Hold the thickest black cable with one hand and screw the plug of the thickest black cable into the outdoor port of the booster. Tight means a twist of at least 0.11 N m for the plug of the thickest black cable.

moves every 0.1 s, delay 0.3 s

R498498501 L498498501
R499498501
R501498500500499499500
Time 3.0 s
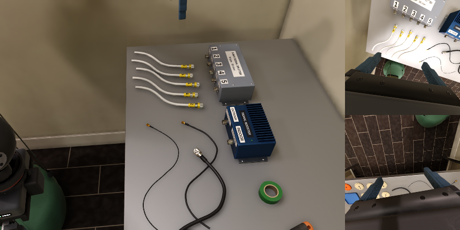C549 R438638307500600500476500597110e359502247 L504621466500600500525500403110e405614529

R505499499500498497500
R509499498501497495500
R513499498501496494500
R517499497501494492500
R521500497501492490500e502522490
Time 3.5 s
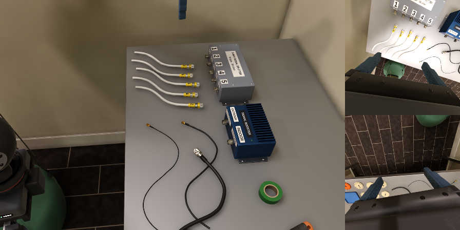C549 R439638307501600500474500597110e359502247 L504621466500600500525500403110e405614529

R525499497501491488500e501525488
R529498496500490486500e501527488
R532496496500489485500e501529487
R534496497500487484500e501532487
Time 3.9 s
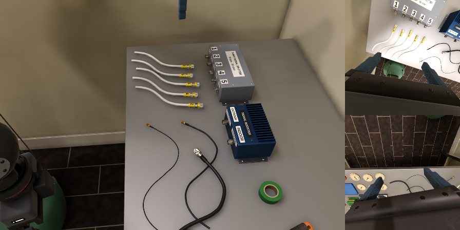C549 R446639305512599503467501594110e358506245 L504621466500600500525500403110e405614529

R538494498500485481500e501534487
R539493497499485480500e501537487
R540490499498484479500e500539486
R541488501496482477500e502542487
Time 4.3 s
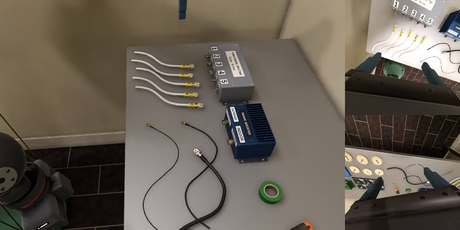C549 R460638304531595508453508588110e356513240 L504621466500600500525500403110e405614529

R540487503495481476500e502545487
R540485505494479475500e503549488
R539483508493478475500e504550489
R536483511492478474500
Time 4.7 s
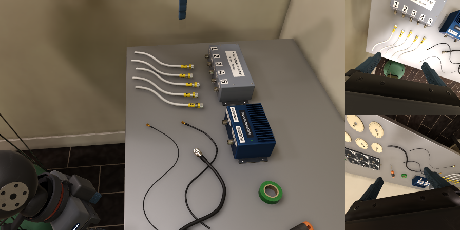C549 R477635304554583516438525575110e355524236 L504621466500600500525500403110e405614529

R532483514491478473500
R527484518489477472500
R522485521488476472500
R518487525487475472500
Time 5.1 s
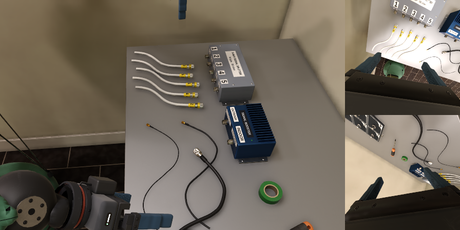C549 R494629307572563530433554551110e355539232 L504621466500600500525500403110e405614529

R514489528486475472500
R510493530485476471500
R507497534483476470500
R504501537483475470500
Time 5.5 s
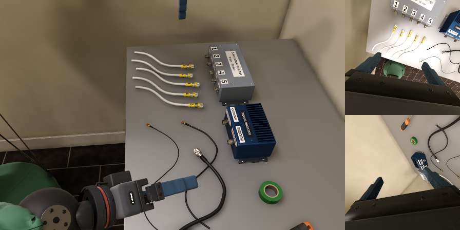C549 R505624315579538549448583518110e358557231 L504621466500600500525500403110e405614529

R501503540482475471500e525550513
R499508541481475472500
R498511542481475472500
R495518542481475473500
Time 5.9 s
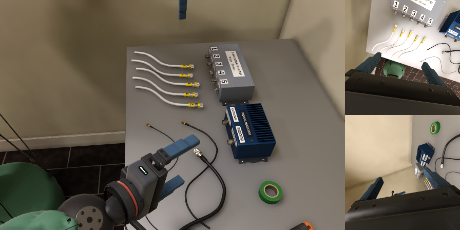C549 R510622329570520569486598486110e364576233 L504621466500600500525500403110e405614529

R494522542480475474500
R494525541479474474500 L498499500
R495528538480474476500
R495531536480475477500
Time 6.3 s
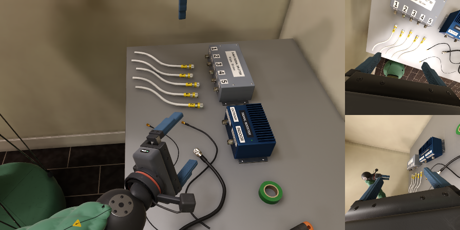C549 R509628346549516586534587465110e373591239 L504621466500600500525500403110e405615529

R496532535479475478500e536532532
R497532531479475479500e537529534
R498532527480475481500e536526535
R500531524480475482500e537522536
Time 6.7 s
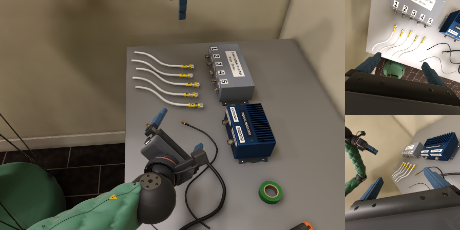C549 R507641362523528593575556465110e385603249 L504621466500600500525500403110e405615529

R502529520480477484500e535519535 L499498501
R504526517481478485500e534515535
R506524514481478486500e534513536
R508521512481479487500e533512537
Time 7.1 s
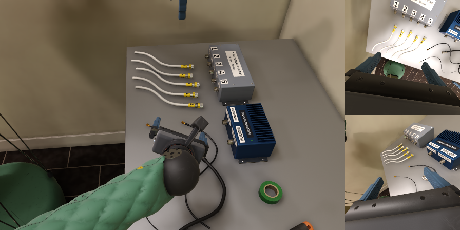C549 R507655374501550587596523485110e397612261 L504621466500600500525500403110e405615529

R508518509482481489500e531510536
R509514507483482491500e529506534
R510511505483483492500e529504534
R510508504484485493500e526505533
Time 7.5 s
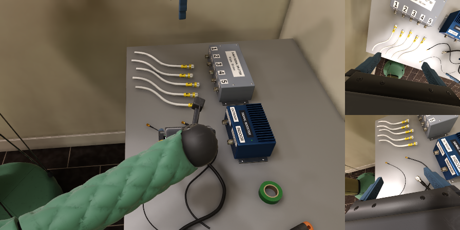C549 R510666379489571569599502513110e408616272 L504621466500600500525500403110e405615529

R510504504486486493500e524503531
R509502503487488494500e522502529
R509501501487489495500e520502528
R508499501489491496500e519502527
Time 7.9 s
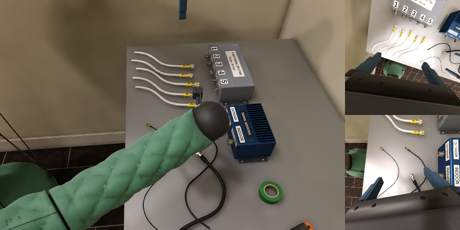C549 R514671382485586548593496537110e417617283 L504621466500600500525500403110e405615529

R507498501491492497500e517501525
R506498501492493498500e515501523
R505497501493495498500e513501520
R503497501495496498500e511502517
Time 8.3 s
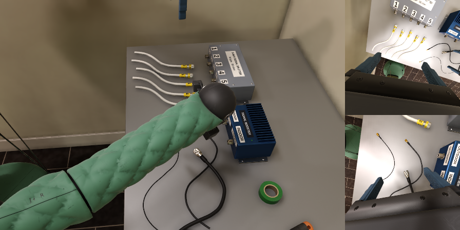C549 R518673382485594530585497552110e423617291 L504621466500600500525500403110e405614529

R501497501496497499500
R500498501
hold
hold
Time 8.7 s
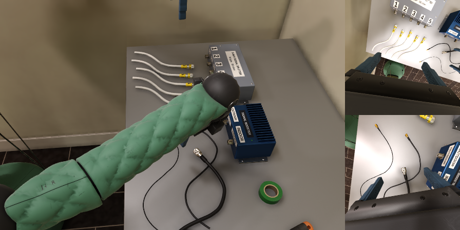C549 R521672383486597520581499559110e426616295 L504621466500600500525500403110e405615529

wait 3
R498497501
R497496501
hold
hold
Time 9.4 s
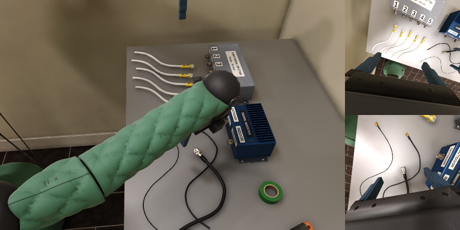C549 R521672383486597518580500560110e427616296 L504621466500600500525500403110e405615529

hold
R499502501500500499460
R499507501500500499460
R499516500500500500460
R499523500500500500460
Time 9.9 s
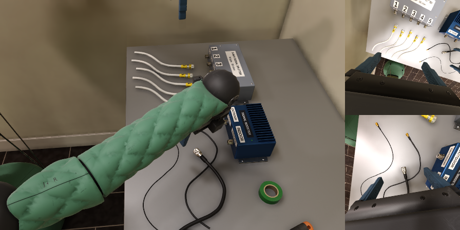C549 R521672383486597518580500560110e427616296 L504621466500600500525500403110e405615529

R499530500500500500467
R499530500
R499528501
R499526501
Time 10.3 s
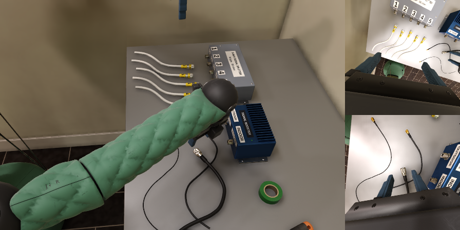C549 R521680383486597518580500560038e426618297 L504621466500600500525500403110e405615529

R498521501
R499516500
R499509501
R499504501
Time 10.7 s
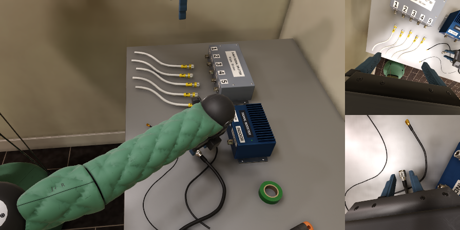C549 R521692383486597518580500560036e425623299 L504621466500600500525500403110e405615529

R499500500
hold
R499498500500500499464
hold
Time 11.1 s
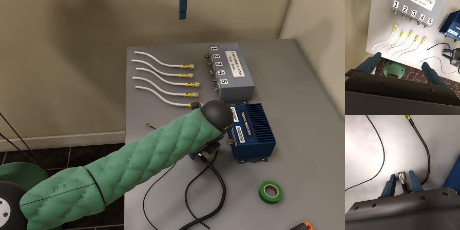C549 R521696383486597518580500560036e425624300 L504621466500600500525500403110e405615529

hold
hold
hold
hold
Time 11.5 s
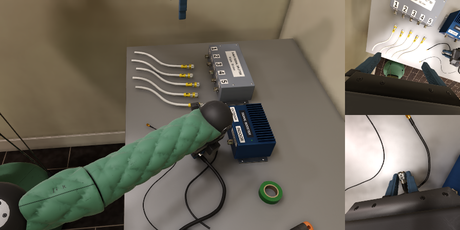C549 R521697383487597518580499560019e425625300 L504621466500600500525500403110e405615529

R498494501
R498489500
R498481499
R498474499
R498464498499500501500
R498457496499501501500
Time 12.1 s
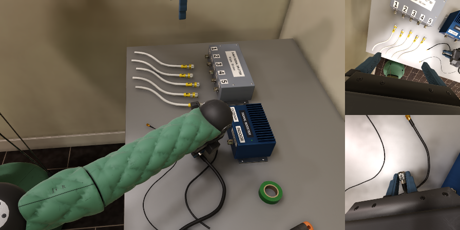C549 R521695383487597518580499560019e425624299 L504621466500600500525500403110e405615529

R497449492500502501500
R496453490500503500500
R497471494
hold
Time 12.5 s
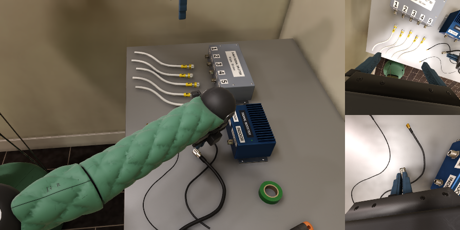C549 R521682381487598518580500560000e425619296 L504621466500600500525500403110e405615529

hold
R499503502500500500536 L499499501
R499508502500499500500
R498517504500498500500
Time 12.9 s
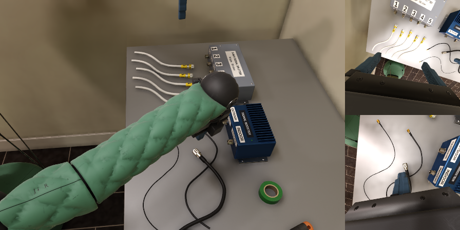C549 R520670378487598518582500558000e425614292 L504621466500600500525500403110e405615529

R499524506500498500500
R499530507500498500500
R499532507500498500500
R499532506500498500500
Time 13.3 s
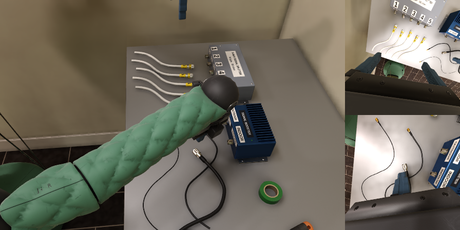C549 R520674379487597518581500559000e425616293 L504621466500600500525500403110e405615529

R500528504500498499500
R499523502
R498517502
R498511501
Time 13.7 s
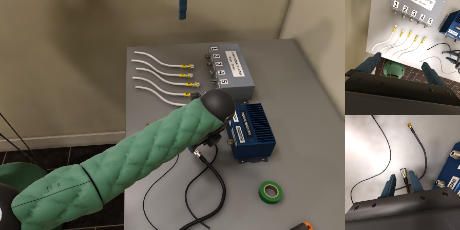C549 R520687382486597518579501561036e425621297 L504621466500600500525500403110e405615529

R499505501
hold
hold
R499498500500500500464
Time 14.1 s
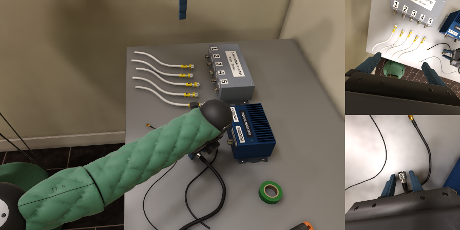C549 R520696382486597518579500562036e425624299 L504621466500600500525500403110e405615529

hold
hold
hold
hold
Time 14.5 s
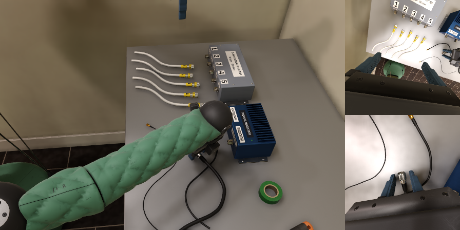C549 R521697382486597518578500562033e425624300 L504621466500600500525500403110e405615529

hold
R498494500
R498489500
R499482500
R498475499
R498464497500501500500
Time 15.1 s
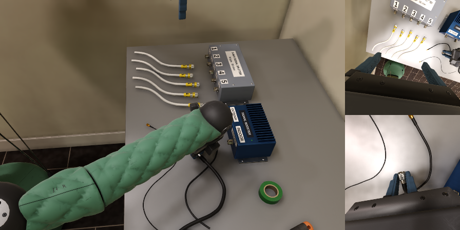C549 R520696382486597518578500562019e425624299 L504621466500600500525500403110e405615529

R498457495500502500500
R497449492500503500500
R497444488500504500500
R496442484500506500500
